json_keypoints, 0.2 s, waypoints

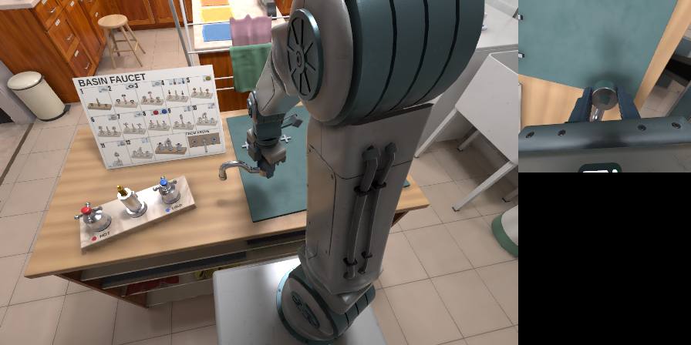R 405 40 130, 0 0 -100, -92 -40 0, 35. Base. Camera -4 136 681, 58 -11 -80, -19 -98 0
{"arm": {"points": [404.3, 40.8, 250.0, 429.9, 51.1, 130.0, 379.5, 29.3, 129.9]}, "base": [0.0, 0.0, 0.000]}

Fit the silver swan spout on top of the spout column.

{"arm": {"points": [403.8, 75.2, 259.1, 423.3, 87.8, 139.2, 385.6, 63.3, 138.9]}, "base": [0.0, 0.1, 0.000]}
